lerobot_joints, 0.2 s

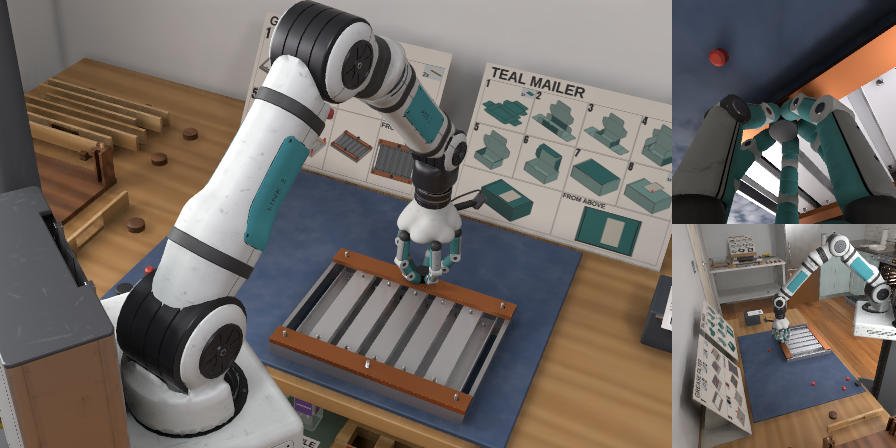R joints -23 38 99 0 43 169, 573 215 866, 0 0 -100, -83 -56 0, 23, tips 0 -19 146, 15 -12 146, 16 11 146, -5 19 146, -20 1 146. Torso joints 663. Base. Camera -183 -720 1833, 42 69 -59, 87 -50 4
{"j1.pos": -22.7, "j2.pos": 37.8, "j3.pos": 98.7, "j4.pos": -0.2, "j5.pos": 43.2, "j6.pos": 169.1, "grip.pos": 14, "thumb_x.pos": 0.0, "thumb_y.pos": -19.4, "thumb_z.pos": 146.2, "index_x.pos": 14.8, "index_y.pos": -11.6, "index_z.pos": 145.7, "middle_x.pos": 15.6, "middle_y.pos": 10.9, "middle_z.pos": 145.8, "ring_x.pos": -5.1, "ring_y.pos": 19.2, "ring_z.pos": 145.8, "little_x.pos": -19.9, "little_y.pos": 1.4, "little_z.pos": 146.3, "t1.pos": 663.2, "forward.pos": 0.0, "left.pos": 0.0, "turn_left.pos": 0.0}

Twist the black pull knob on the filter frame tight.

{"j1.pos": -22.8, "j2.pos": 37.8, "j3.pos": 98.7, "j4.pos": -0.3, "j5.pos": 43.3, "j6.pos": 170.0, "grip.pos": 5, "thumb_x.pos": 0.0, "thumb_y.pos": -15.4, "thumb_z.pos": 144.2, "index_x.pos": 10.8, "index_y.pos": -6.6, "index_z.pos": 143.7, "middle_x.pos": 9.6, "middle_y.pos": 8.9, "middle_z.pos": 143.8, "ring_x.pos": -4.1, "ring_y.pos": 12.1, "ring_z.pos": 143.8, "little_x.pos": -12.9, "little_y.pos": -0.6, "little_z.pos": 143.3, "t1.pos": 663.2, "forward.pos": 0.0, "left.pos": 0.0, "turn_left.pos": 0.0}
